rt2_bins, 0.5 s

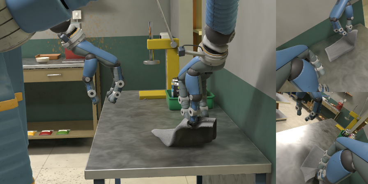R 692 -255 968, -1 0 -100, 51 86 -1, 0, tips 28 63 198, 37 89 200, 7 85 199, -22 81 194. L 610 80 1004, 0 0 -100, -88 47 0, 35, tips 26 -44 198, 37 -105 199, 7 -105 200, -22 -106 193. Camera -402 -1082 1313, 70 69 -19, 70 -72 -3

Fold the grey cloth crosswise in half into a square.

0 166 191 112 128 127 124 255 128 128 128 128 128 128 128 128 128 128 128 128 128 128 128 128 128 128 196 128 128 128 128 128 128 128 128 128 128 128 128
